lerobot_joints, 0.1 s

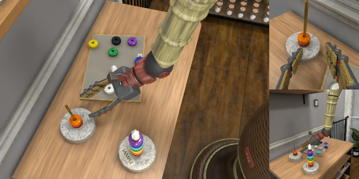R joints 29 33 37 96 137 44 -3, 677 -215 86, 80 9 -59, 25 -95 20, 59. Torso joints 252. Camera 538 169 830, -1 -50 -87, -100 9 -4
{"j1.pos": 29.4, "j2.pos": 33.3, "j3.pos": 37.2, "j4.pos": 96.2, "j5.pos": 137.2, "j6.pos": 43.6, "j7.pos": -3.0, "grip.pos": 45, "t1.pos": 252.0}

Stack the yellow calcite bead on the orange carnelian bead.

{"j1.pos": 33.2, "j2.pos": 34.0, "j3.pos": 36.8, "j4.pos": 94.3, "j5.pos": 138.7, "j6.pos": 42.5, "j7.pos": -2.6, "grip.pos": 45, "t1.pos": 251.9}
